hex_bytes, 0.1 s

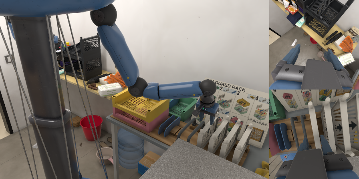R 368 635 925, 21 94 27, 77 1 -63, 44. L -587 452 1606, 5 76 64, 100 0 -8, 94. Base. Camera 1624, 0 45 89, 100 0 0

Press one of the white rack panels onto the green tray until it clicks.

7F380B7FD80080080087A800800800800800800000800800800
